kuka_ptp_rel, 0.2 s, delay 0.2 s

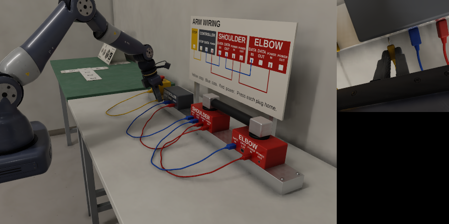R joints -21 56 62 -9 45 27, 661 203 65, 31 0 -95, -1 -100 0, 12. Torso joints 529. Base. Camera 171 -921 467, 40 84 -36, 90 -43 0

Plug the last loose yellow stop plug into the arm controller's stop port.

PTP_REL {A1 0.24, A2 0.95, A3 -1.83, A4 0.22, A5 0.84, A6 -0.47}
GRIP(0.0)
